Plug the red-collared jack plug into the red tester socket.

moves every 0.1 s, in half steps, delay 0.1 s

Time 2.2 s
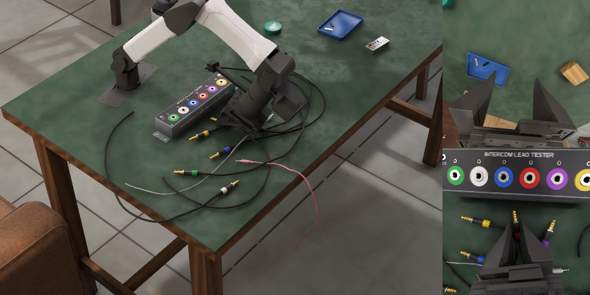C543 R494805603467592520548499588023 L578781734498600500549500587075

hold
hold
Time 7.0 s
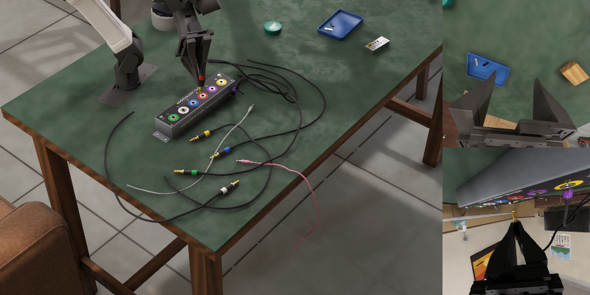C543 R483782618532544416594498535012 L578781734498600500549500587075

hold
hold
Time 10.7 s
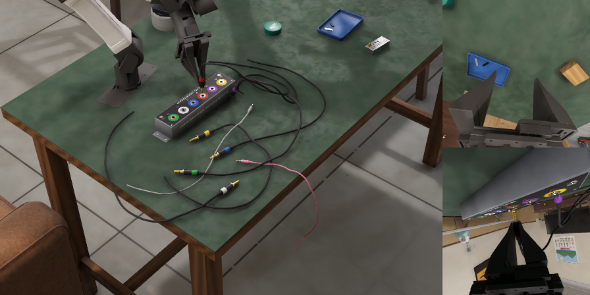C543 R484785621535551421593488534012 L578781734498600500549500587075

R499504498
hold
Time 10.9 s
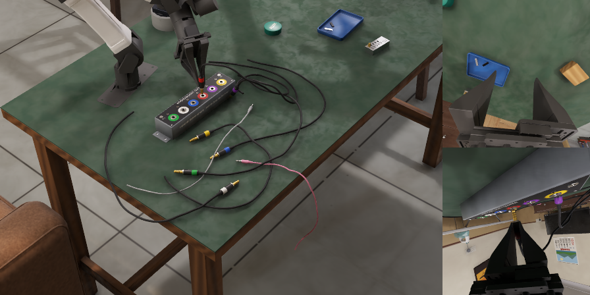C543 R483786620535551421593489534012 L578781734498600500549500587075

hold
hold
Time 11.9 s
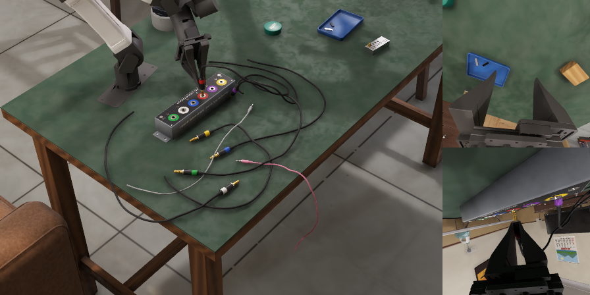C543 R484787620535550421593488534012 L578781734498600500549500587075

R494524505
R494518505504498507500
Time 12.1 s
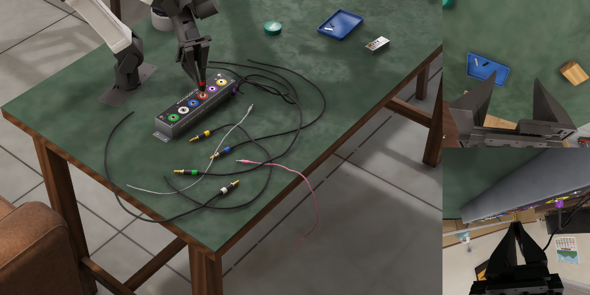C543 R484788620535550421593489534012 L578781734498600500549500587075

hold
hold
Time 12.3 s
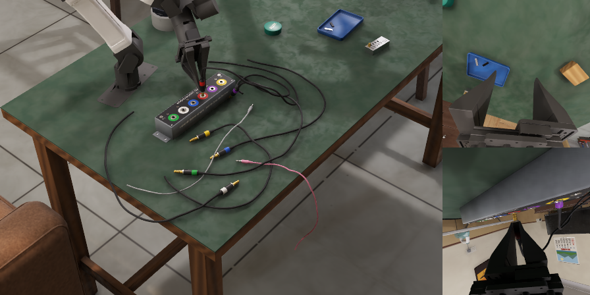C543 R484788620535550421593489534012 L578781734498600500549500587075

R479542511509496518504
R462564518515492528500
R443586525522490538500
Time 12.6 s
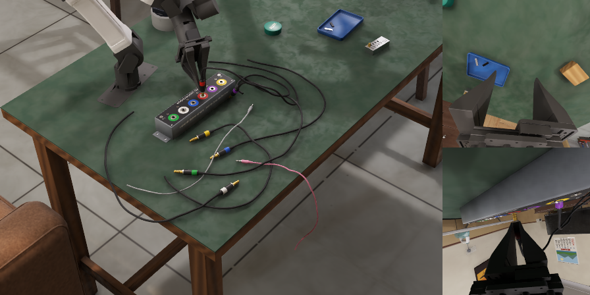C543 R484789620535551421593489534012 L578781734498600500549500587075

R425602530525490548500
R412610535529488555500
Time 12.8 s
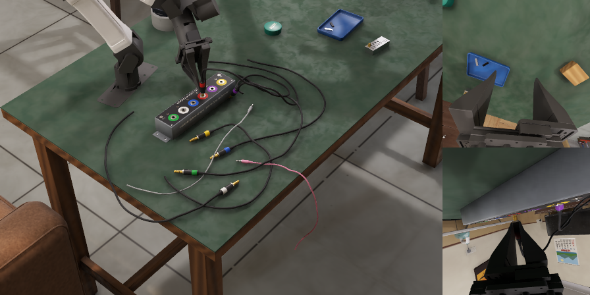C543 R484791621535553423593490535012 L578781734498600500549500587075

R400618537532488560500
R390626540534488566500
R381632544536488569500
R371634547540488572500
R363638549540488576500
R354644549543488582500
R348646550544488583500
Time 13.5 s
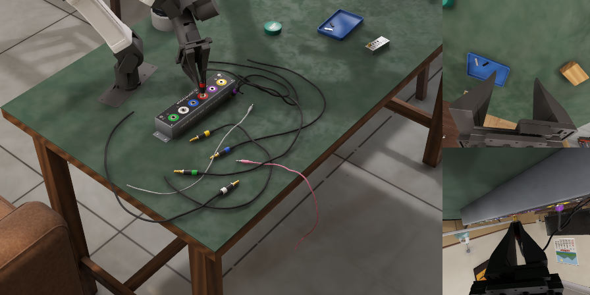C543 R483792622536554424592490537012 L578781734498600500549500587075

hold
R355640547542490580500
R378626539534492570500
R403608530528492558500
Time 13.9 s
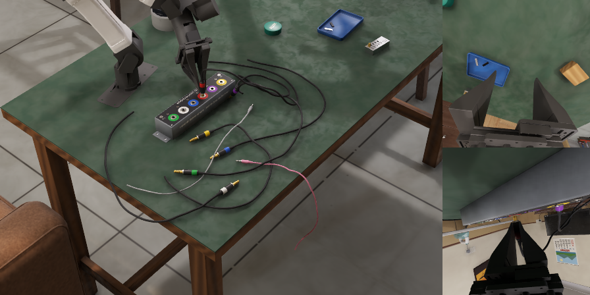C543 R483792622536553423593491536012 L578781734498600500549500587075

R428588522520494543500
R451564514516496530500
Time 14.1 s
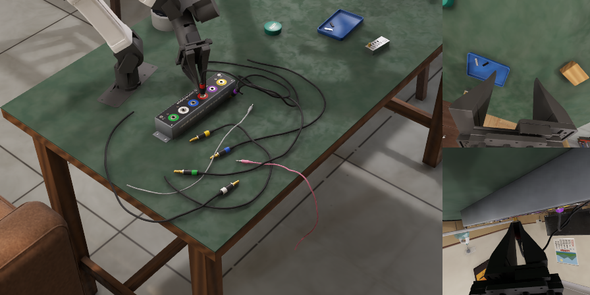C543 R484792621535552422593491536012 L578781734498600500549500587075

R468544508509498518500
R485526501504500507500
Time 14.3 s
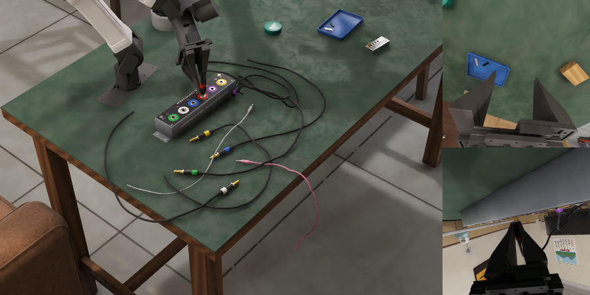C543 R484790620535550421593489535012 L578781734498600500549500587075

R500504496498504496500
R513488491496506488500
R521476489492508481500
R527468486492508477500
R527472486
R524480490494506480500
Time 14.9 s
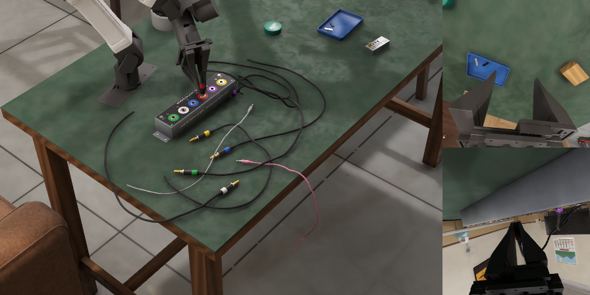C543 R484790620534549420594490534012 L578781734498600500549500587075

R514496497499504489500
R505510502503502496500
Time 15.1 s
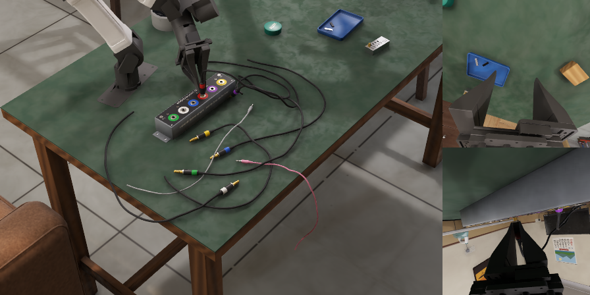C543 R484790620535549421593489535012 L578781734498600500549500587075

R504512503
R503512501504502498500
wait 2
R490524507508504507500
R477538517513506516500
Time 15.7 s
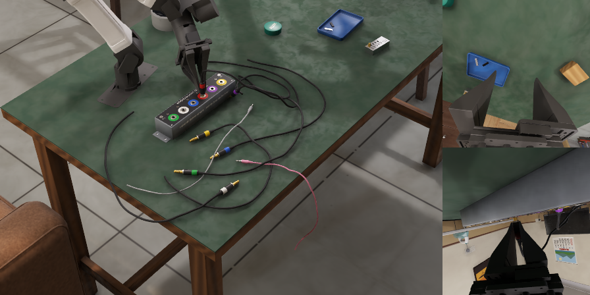C543 R484790620535550421593489534012 L578781734498600500549500587075

R463554524520510526500
R448568530525508534500
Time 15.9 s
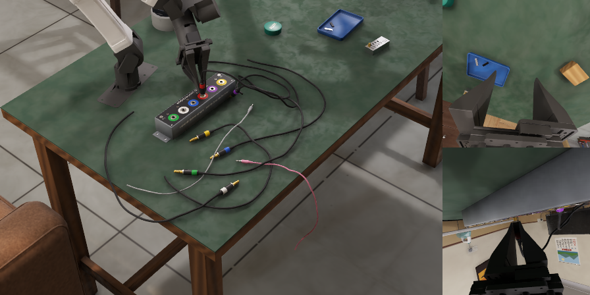C543 R484791621532552420594489531012 L578781734498600500549500587075

R431582536529506543500
R414594543535502549500
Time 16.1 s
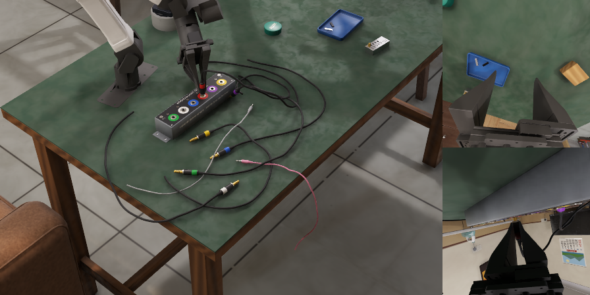C543 R484792621529553420596490528012 L578781734498600500549500587075

R402602549540498556500
R389612556547494564500
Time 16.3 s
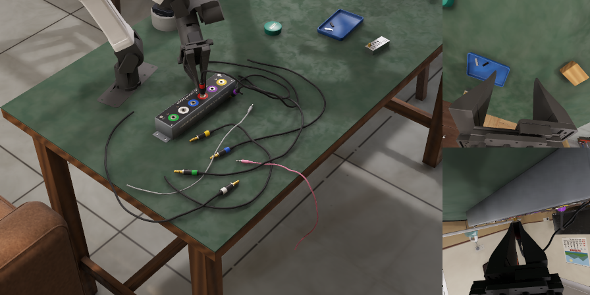C543 R484792622528553420596489526012 L578781734498600500549500587075

R378618560550494569500
R369626564553494571500
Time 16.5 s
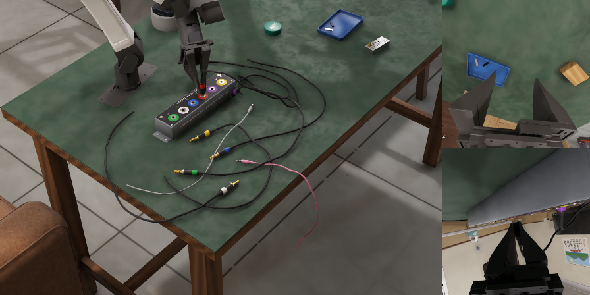C543 R484793622528554420596490526012 L578781734498600500549500587075

R362628568555494575500
R357630572559494578500
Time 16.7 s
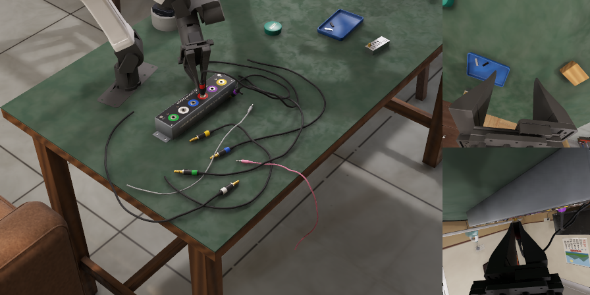C543 R483794622527554421596490526012 L578781734498600500549500587075

R351632573560494579500
R346628576561494581500
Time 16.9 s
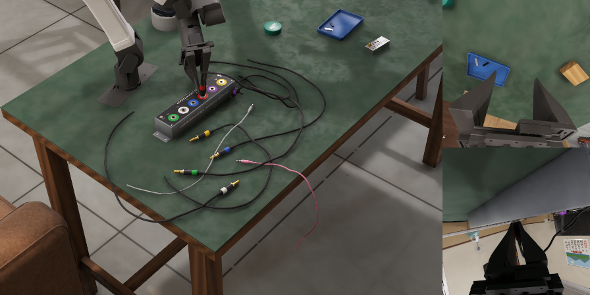C543 R483795622527555421596490526012 L578781734498600500549500587075

R339630575562494585500
R332632576563494586500
R332634579
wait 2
R357618564553494576500
R384602550544494563500
R409582538535494549500
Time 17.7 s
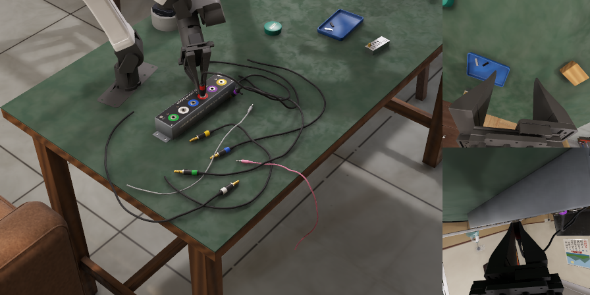C543 R483794622526555421596491525012 L578781734498600500549500587075

R436564529526494536500
R459542517516496526500
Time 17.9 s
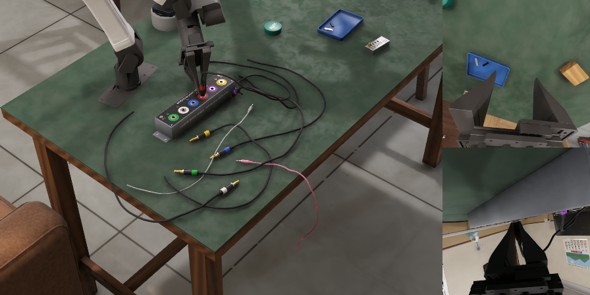C543 R484793621527554420596490525012 L578781734498600500549500587075

R479524507507498514500
R495498496496500502500
R510476488489502492500
R518464482487504484500
R524456481483504480500
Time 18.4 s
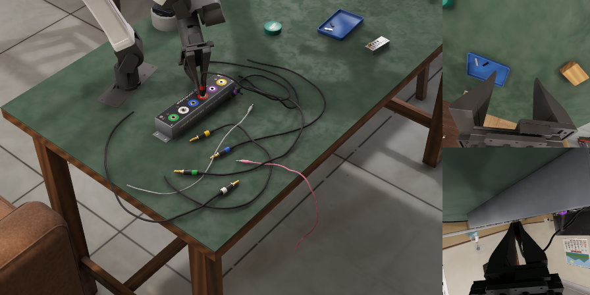C543 R484792620526551418597489524012 L578781734498600500549500587075

R526460484484502479500
R522466486488502481500
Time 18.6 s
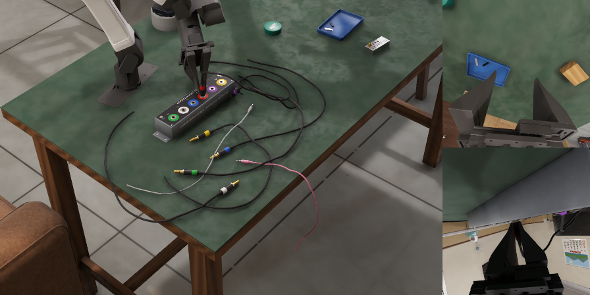C543 R484792620526551418597490524012 L578781734498600500549500587075

R514480493492502489500
R506494499497500495500
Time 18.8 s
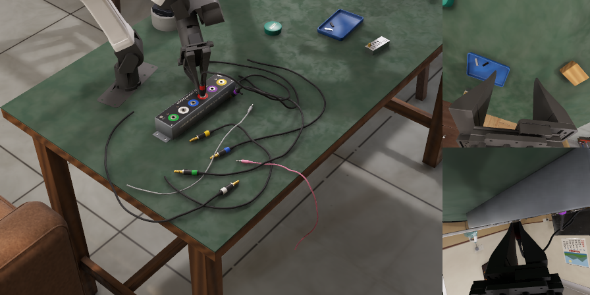C543 R484792620527551418596489525012 L578781734498600500549500587075

R504496498498502496500
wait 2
R503496496496502497528
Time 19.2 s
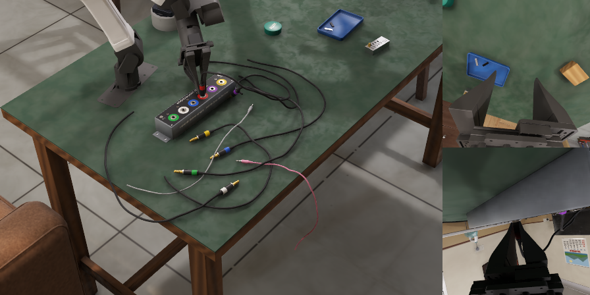C543 R484792620527552419596489525012 L578781734498600500549500587075

hold
hold
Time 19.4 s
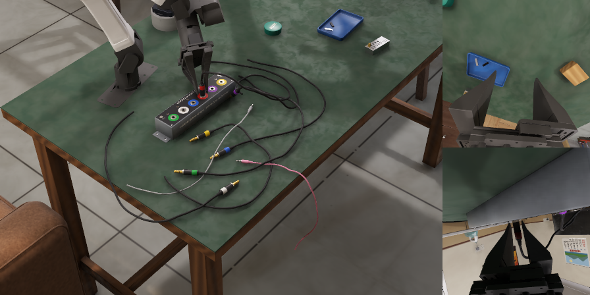C543 R484792620527551418596489524040 L578781734498600500549500587075

hold
R502494499499498498500
R498488510504492500500
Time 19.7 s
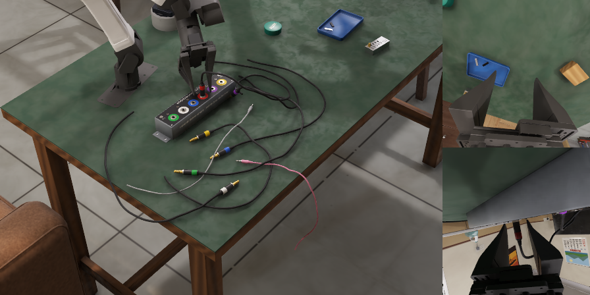C543 R484792620527551418596489524040 L578781734498600500549500587075

R495478525510484502500
R488464538518478504500
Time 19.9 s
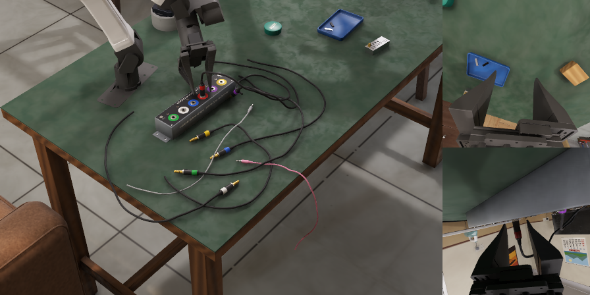C543 R484791621529552420596489527040 L578781734498600500549500587075

R487450548521472505500
R486440550522472504500
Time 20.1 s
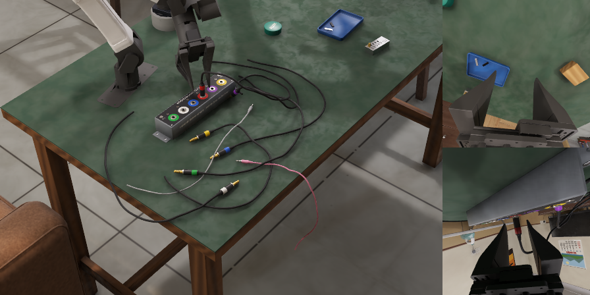C543 R483788624534556424594488533040 L578781734498600500549500587075

R484440547521472505500
R485450537516478505500
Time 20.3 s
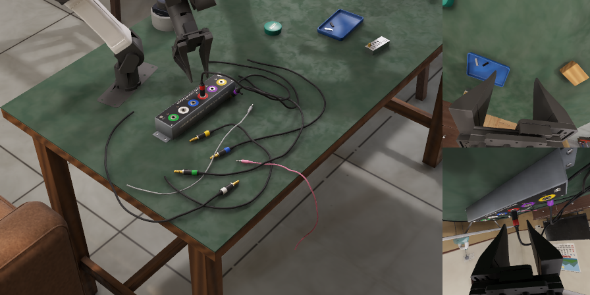C543 R482784628538560430591487538040 L578781734498600500549500587075

R488464524512484505500
R492480515
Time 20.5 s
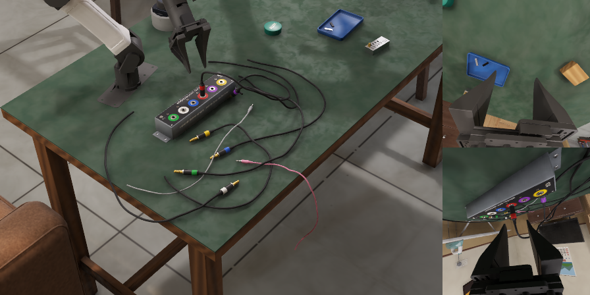C543 R481778632543565437588486545040 L578781734498600500549500587075

hold
hold
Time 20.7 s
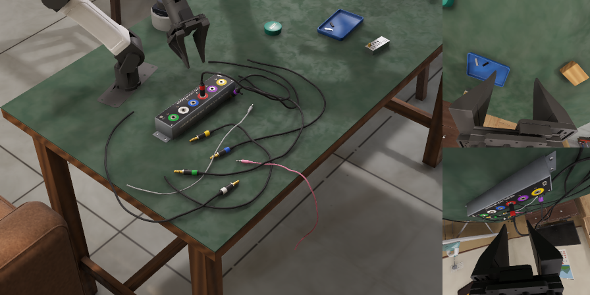C543 R480777633543566438588486546040 L578781734498600500549500587075

hold
hold
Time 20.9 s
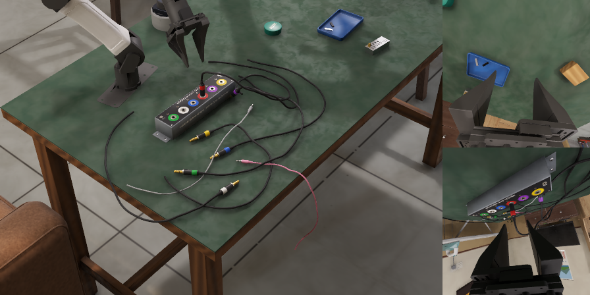C543 R480777633543566438588487546040 L578781734498600500549500587075

hold
hold
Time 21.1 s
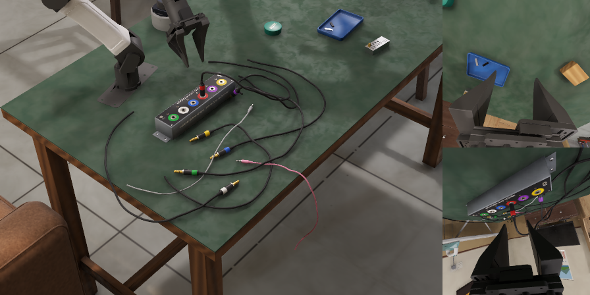C543 R480777633543566438588487546040 L578781734498600500549500587075

hold
hold
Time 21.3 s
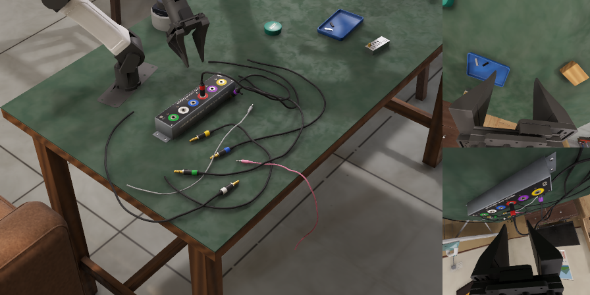C543 R480777633543566438588487546040 L578781734498600500549500587075

hold
hold
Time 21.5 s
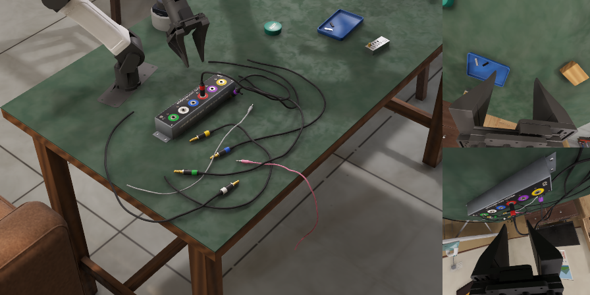C543 R480777633543566438588487546040 L578781734498600500549500587075

done
